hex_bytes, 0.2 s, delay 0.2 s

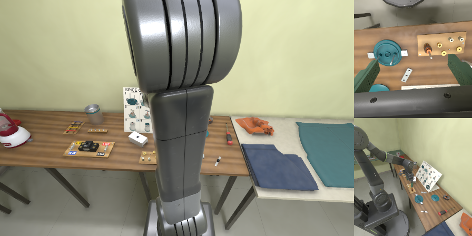R -24 500 456, -1 100 0, -100 -1 4, 110. Base. Camera 738, 0 64 76, 100 0 0

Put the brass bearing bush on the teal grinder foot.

7FA7FA800800800800000800800800
